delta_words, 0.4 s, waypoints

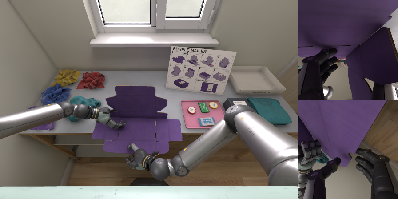R -102 711 192, -63 65 43, 18 66 -73, 36, tips 0 -28 145, 23 26 147, 0 26 147, -23 26 146. L -163 680 386, 82 56 14, -8 -14 99, 54, tips 0 37 145, 23 -36 147, 0 -35 147, -23 -35 147. Base. Head 0 52. Camera 1480, 0 79 62, 100 0 0

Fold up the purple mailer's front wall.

R left 12 up 23 away 14 tipnear 1 cw 2 open 1t500499500i500500500m500499500r500499500 L left 3 down 17 near 2 tipaway 1 close 2t500497500i500493503m500500500r500500500 B500500500 E499499
